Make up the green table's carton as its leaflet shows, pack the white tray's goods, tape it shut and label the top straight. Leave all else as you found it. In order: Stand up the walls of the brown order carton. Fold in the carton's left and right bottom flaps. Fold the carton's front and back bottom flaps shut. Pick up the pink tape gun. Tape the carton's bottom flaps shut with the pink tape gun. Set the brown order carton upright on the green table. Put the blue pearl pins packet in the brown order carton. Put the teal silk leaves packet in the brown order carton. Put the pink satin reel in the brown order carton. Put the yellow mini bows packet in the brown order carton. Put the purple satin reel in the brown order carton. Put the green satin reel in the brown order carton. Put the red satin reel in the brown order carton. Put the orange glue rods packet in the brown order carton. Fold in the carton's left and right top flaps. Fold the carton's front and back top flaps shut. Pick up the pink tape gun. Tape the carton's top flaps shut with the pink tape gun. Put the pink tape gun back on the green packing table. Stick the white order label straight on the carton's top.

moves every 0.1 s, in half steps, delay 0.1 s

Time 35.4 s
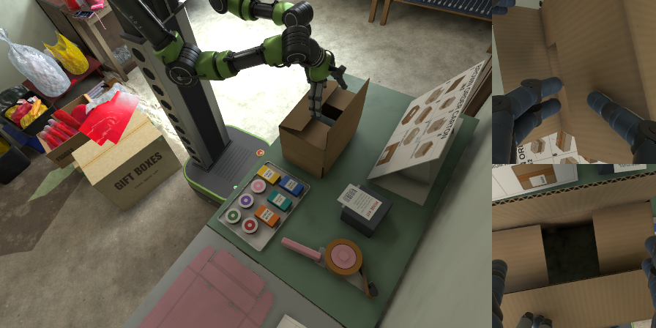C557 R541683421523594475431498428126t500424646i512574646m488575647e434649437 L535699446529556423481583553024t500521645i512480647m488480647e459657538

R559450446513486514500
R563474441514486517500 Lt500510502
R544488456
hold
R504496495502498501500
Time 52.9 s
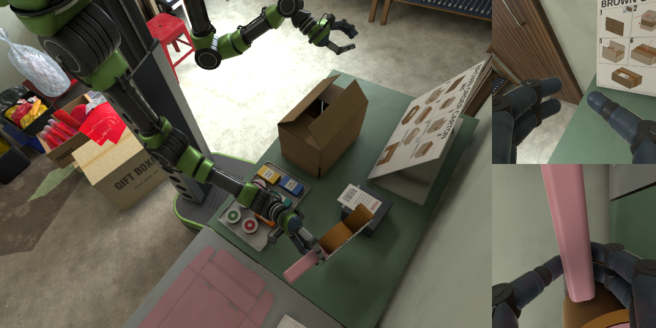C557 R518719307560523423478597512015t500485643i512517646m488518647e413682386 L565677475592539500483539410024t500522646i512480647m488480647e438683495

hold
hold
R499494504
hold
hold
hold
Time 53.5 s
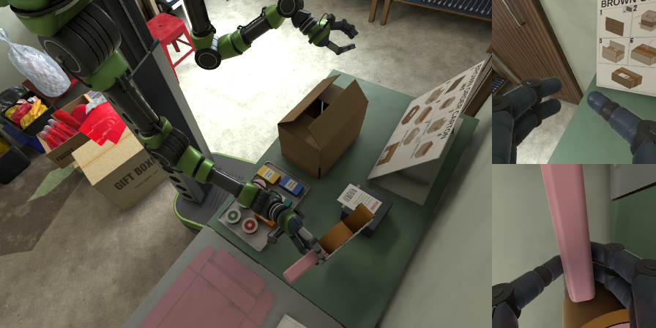C557 R518718307560522423479597512015t500485643i512517646m488518647e413682386 L565677475592539500483539410024t500522646i512480647m488480647e438683495

hold
R493492496518502482500 L481500459498512506500t500507500i500492500m500492500
R488488490534506468500 L465500419496524513500t500516500i500484500m500483500
R485482485548510458500 L452500386494534519500t500523500i500477500m500476500
R484482483551512454500 L446500376496538520500t500521500i500478500m500478500
R485482485553512453500 L445500374496540520500
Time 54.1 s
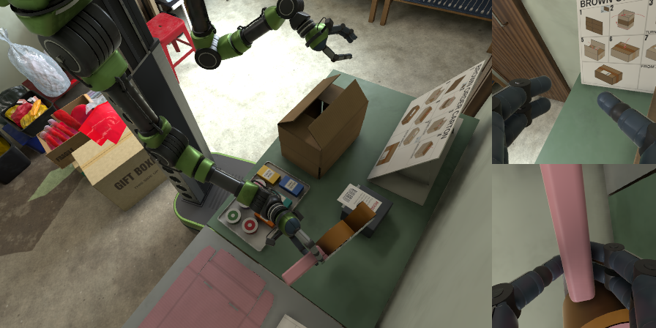C557 R517717306561526425495596529015t500485643i512517646m488518647e411682387 L560678462588546488469536412060t500539646i512463647m488462647e439683495

R485484485551512452500t500526487m500469484 L445500372498542520500t500506499i500493499
R485482485552512450500 L445502372498542522500
R484482485552514450500 L445504372500542521500
R484482485552514450500 L445504372500542521500
R485482485551514452500 L445504372500542521500
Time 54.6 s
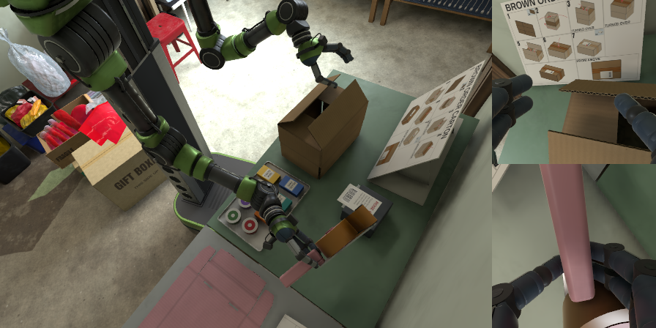C557 R514714302565530430529575559015t500485644i512517646m488518647e409683388 L548679436574557464441529425079t500549645i512452646m488452647e447683493

R486484483549514452500 L445504372503542520500
R486484483549514452500 L445506372505542520500
R485484485549514452500 L445506372505542518500
R485484485550514450500 L445506372505540518500
R485484485550514450500 L443504373507538519500
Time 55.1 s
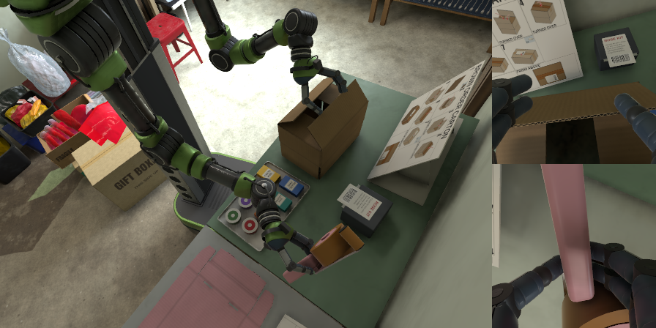C557 R512711299569531434555537575015t500485644i512517646m488518647e408683388 L537681409552568448419522446079t500549645i512452646m488452647e458681484

R485484485550514450500 L443504373507538519500
R486484483549514452500 L441504373508536517500
R486484483549516452500 L438504374510536515500
R488484484549516452500 L438504374511534513500
R486484483547516451500 L436502375511532513500
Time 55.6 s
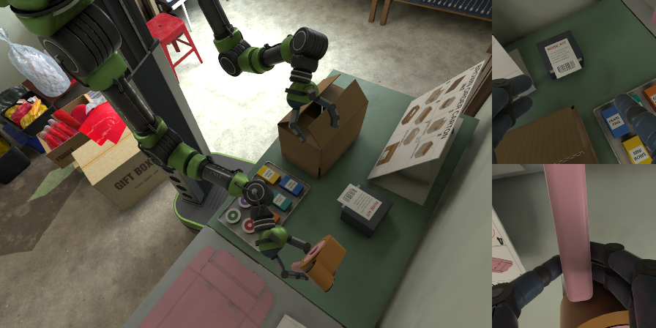C557 R509709295572528437568488573015t500485644i512517646m488517647e407683388 L524682382529576442406514470079t500549645i512452646m488452647e468676470

R487482486547514451500 L436502375509530511500
R485484485547516451500 L438502384509526511500
R487484486549516454500 L455502418507518506500
R486484483549516454500 L473500457503510503500
R488482484549514454500
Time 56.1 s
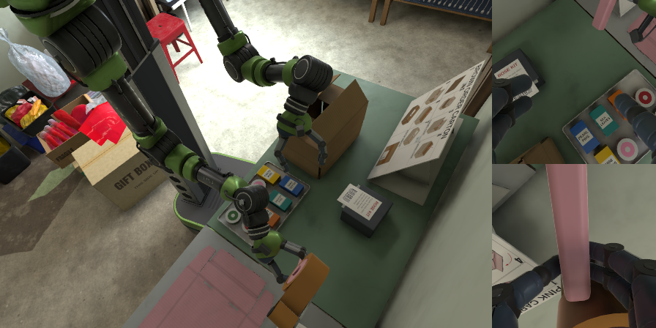C557 R507707291574524437563443553015t500484644i512517646m488516646e407683387 L512684359513582444401508488079t500549645i512452646m488452647e473669455

R487482486549514454500
R487484486549516454500
R485484485549516454500m500473486
R486486483549516454500
R486484483548514456500
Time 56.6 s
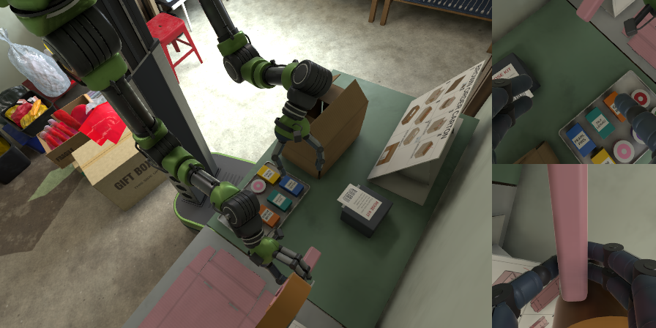C557 R504704288575521437542411520015t500483645i512516646m488515646e407683386 L511684358513582444401508490079t500549645i512452646m488452647e473669455

R486484483550514456500
R486484483550514456500
R486484483550514456500
R484484483550514456500
R484484483551512459500
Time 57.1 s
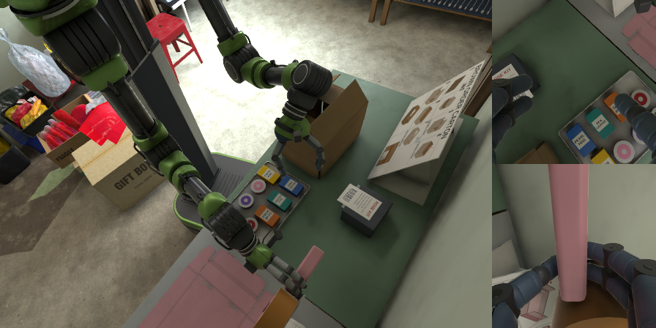C557 R502702284574519436510402483015t500483645i512516646m488514646e407683383 L511684358513582444401508490079t500549645i512452646m488452647e473669455

R484486483551512459500
R484486483551510459500
R482486482551510459500
R483486480553510459500
R481486480553510461500
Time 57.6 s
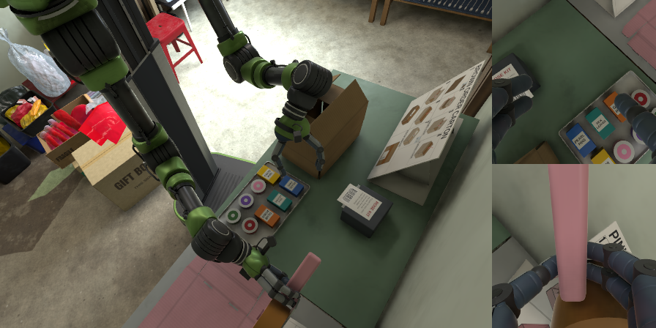C557 R498700280575520437479417448015t500483645i512516646m488514646e408682379 L511684358513582444401508490079t500549645i512452646m488452647e473669455

R480486482555508462500
R480486482555506462500
R478486481555506462500
R478486481555506462500
R476486481555504462500t500530485
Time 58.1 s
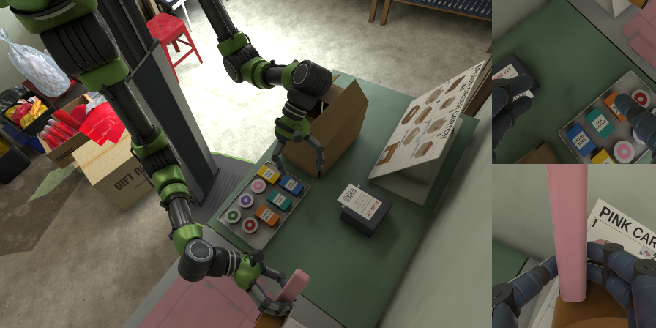C557 R495698275578523441456453424015t500483645i512516646m488515646e408681373 L511684358513582444401508490079t500549645i512452646m488452647e473669455

R476486481557504462500
R475486478557502462500
R475486478557502462500
R473486478557500462500
R473486478557500462500
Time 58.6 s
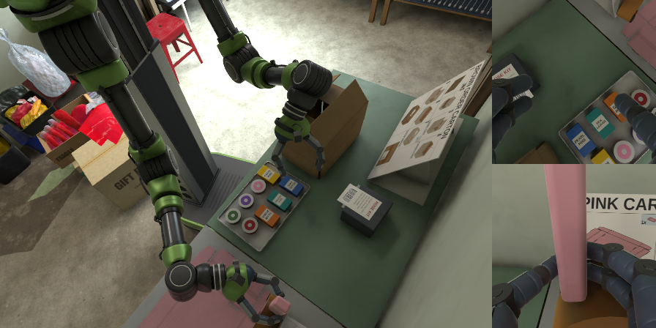C557 R490696271583522449447501415015t500483645i512516646m488515646e408679366 L511684358513582444401508490079t500549645i512452646m488452647e473669455

R473486478557498462500
R472484475557498462500
R472484475557496460500
R470484473557496460500
R470486473557496460500
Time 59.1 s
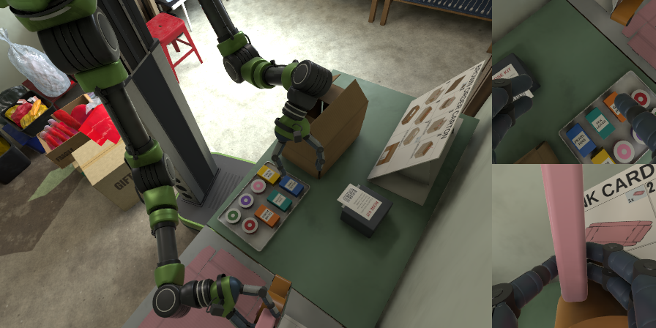C557 R485694265589517458456548425015t500483645i512516646m488515646e408676358 L511684358513582444401508490079t500549645i512452646m488452647e473669455

R473486471554496464500
R481488480539496474500
hold
hold
R497496503
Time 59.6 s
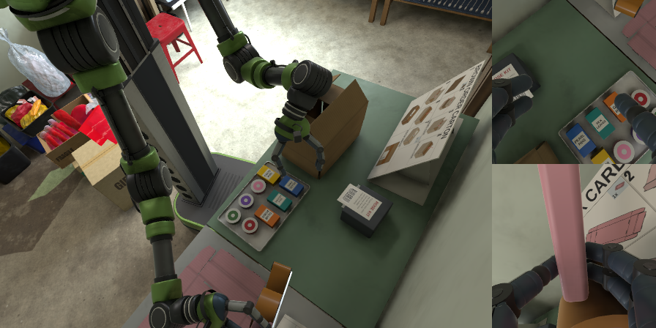C557 R481692261593510465470575441015t500483645i512516646m488516646e408674352 L511684358513582444401508490079t500549645i512452646m488452647e473669455

hold
R497496503502500501500
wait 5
R500494506 L500496506
hold
hold
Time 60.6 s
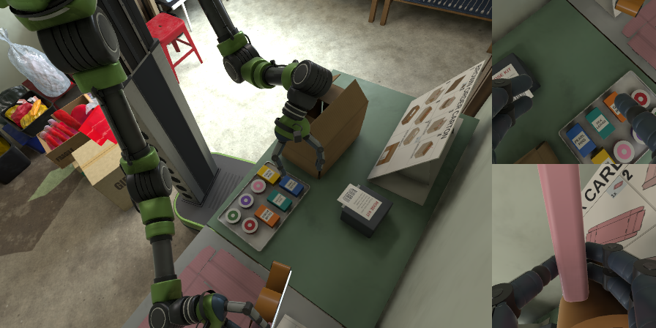C557 R481692261593510465470576442015t500483645i512516646m488516646e408674352 L511683358513582444401508490079t500549645i512452646m488452647e473669455

R499496504
hold
L499498504
hold
B500502500
B500506498
B500513494
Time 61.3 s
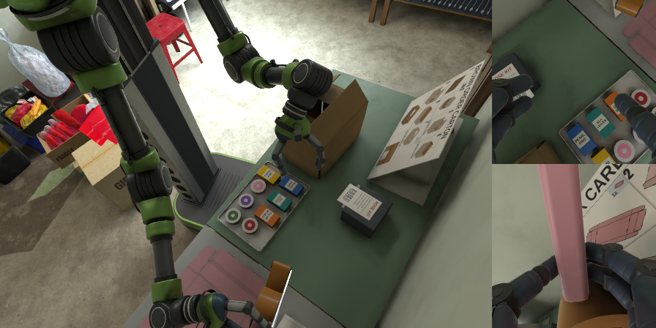C557 R481692261593510465470576442015t500483645i512516646m488516646e408674353 L512683359513582444401508490079t500549645i512452646m488452647e473669456

B501521491
B501529488
B502535485
B502541482
B502547480
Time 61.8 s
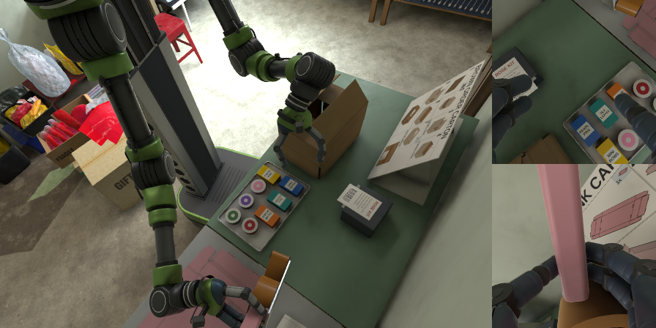C557 R479692272592510461468576443015t500483645i512516646m488516646e410674368 L514683367510582443401508494079t500549645i512452646m488452647e480669467

Ri500476488 B502553478
B503558475
B504562473
B504565472
B504568472
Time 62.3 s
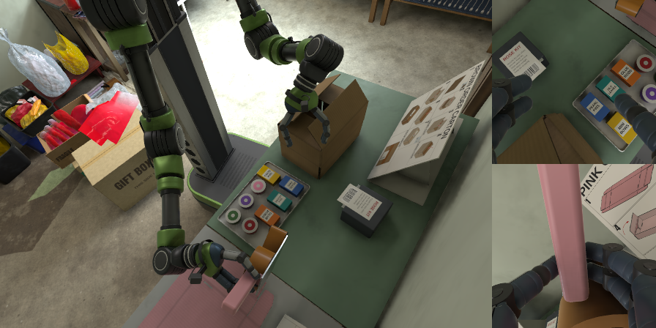C557 R476692293588510453463576447015t500483645i512516645m488516646e417674396 L519683385505582443400508503079t500549645i512452646m488452647e496669488

B504570471
B504571469
B504571469
B504571470
B504570470
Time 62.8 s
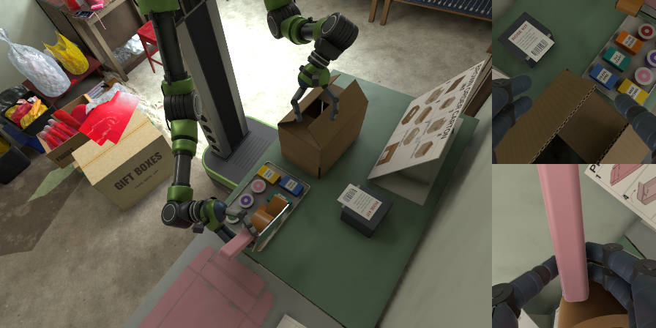C557 R475692320582510443457576451015t500483645i512516645m488516646e428674429 L529683406498582442401508514079t500549645i512452646m488452647e518669512

B504568471
B504566472
B503562473
B503558475
B503553478
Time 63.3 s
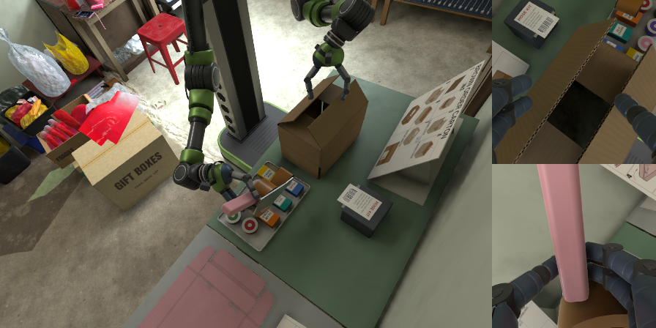C557 R477692345575510435452576456015t500483645i512516645m488516646e441674457 L540683425492582443403508525079t500549645i512452646m488452647e539669530

B503548480
B502542482
B501535484
B501528487
B501522491
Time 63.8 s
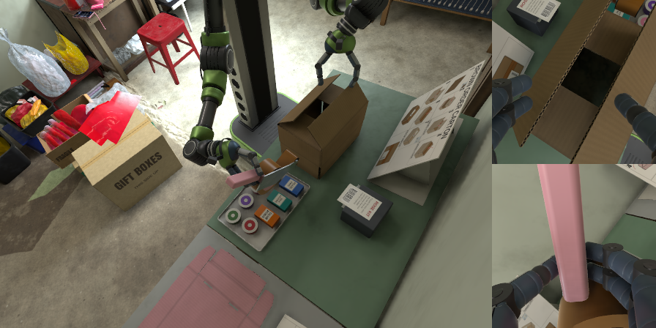C557 R480692361570510430449576460015t500483645i512516645m488516646e451674474 L548683436488582444405508532079t500549645i512452646m488452647e553669541

B500515494
hold
hold
hold
hold
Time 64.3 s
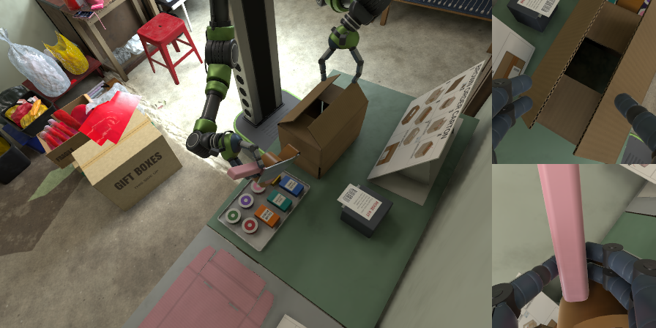C557 R480692364569510429448576460015t500483645i512516645m488516646e453674477 L550683439487582444406508533079t500549645i512452646m488452647e556669543

hold
L504498507
hold
hold
hold
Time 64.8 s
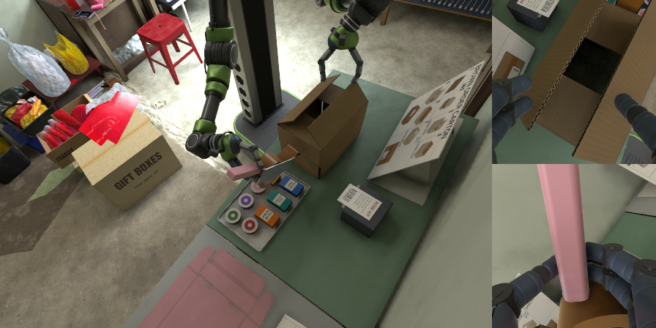C557 R480692364569510429448576460015t500483645i512516645m488516646e453674477 L550683439487582444406508533079t500549645i512452646m488452647e556669543

L499512504t500499500i500501500m500501500
L500526506m500499500
L502536509t500495500i500504500m500503500
L504540509t500498500i500502500
L502540509t500493500i500505500m500505500
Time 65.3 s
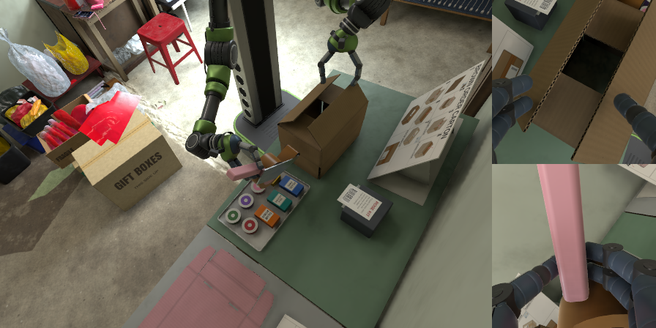C557 R480692364569510429448576460015t500483645i512516645m488516646e453674477 L550688439487582444406508533075t500546645i512454646m488453647e556670545

R501496504 L502542507t500491500i500507500m500507500
R504498507498498499500 L502542507t500500501i500501500m500502500
R509498511494494498500 L502544507t500503500i500499500m500502500
R513500514492492498500 L502546509501502498500i500498500
R514500517493490496500 L502546509i500501500m500502500
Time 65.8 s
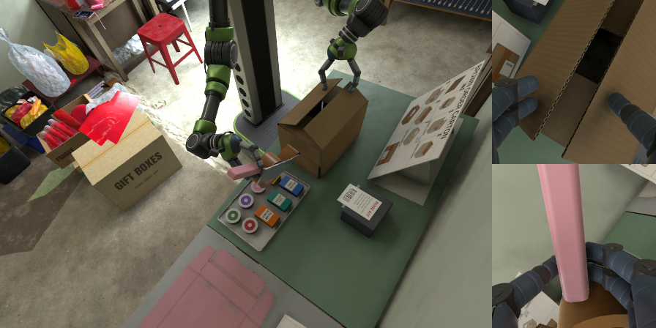C557 R481692365571508430449575458015t500483645i512516645m488516646e453674477 L550696440487582444406508533070t500544646i512457646m488456647e555672547

R514500517493490496500 L502548509t500499500
R513500514492492498500t500530484i500476489m500472485 L502546507t500494500i500504500m500504500
R509498511494494498500 L502538507t500490500i500507500m500506500
R506498508 Lt500492500i500505500
Lt500496500i500502500m500504500
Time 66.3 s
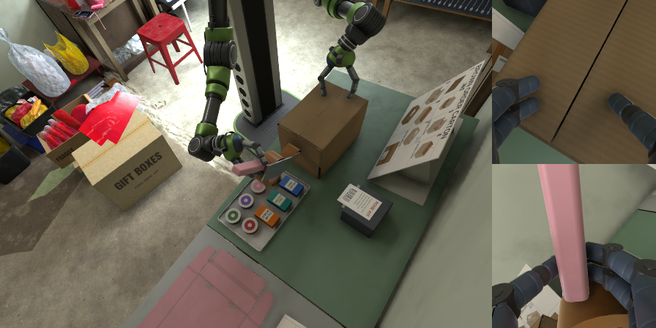C557 R483693368574503433453573451015t500483645i512516646m488516646e453672475 L550702440487581443406509534064t500541645i512462646m488458646e555673549

Lt500498500i500499500m500503500
Lt500499500i500498500
Li500497500m500502500
Lt500500501
Li500498500
R500496500 Lm500501500
Lt500501500
Li500499500m500500501
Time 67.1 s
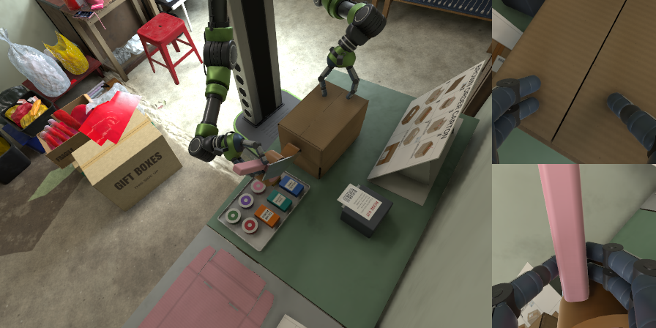C557 R484693368575503434453573451015t500483645i512516646m488516646e453672474 L550702440487581443406508534065t500541645i512460646m488459646e555672549

hold
hold
R505496506500502500500 Li500499500
R507496510501504498500
R507496510507504491500
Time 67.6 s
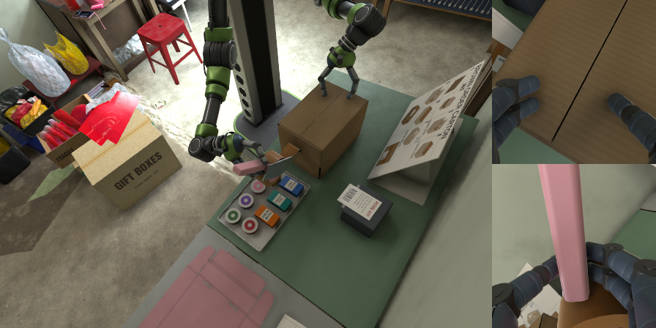C557 R484693368574503433453573451015t500483645i512516646m488516646e453673475 L550703440487581443406508534065t500542645i512459646m488459646e555673549

R506496508514502487500
R507496506517502484500
R507496506515500485500
R506498508514500487500
R505498510512500489500
